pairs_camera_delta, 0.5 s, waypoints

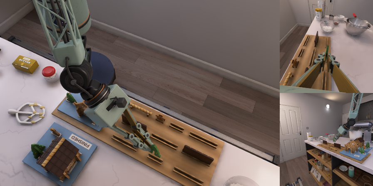R 20 181 817, 61 69 38, -52 72 -47, 7. Base. Camera 892, 0 -55 -84

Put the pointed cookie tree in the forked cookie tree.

position x=-115 y=-117 z=+0 rotation rx=+0.2 ry=+18.0 rz=+28.1 grip=+1 | base forward=+0 left=+0 turn_left=+0.0
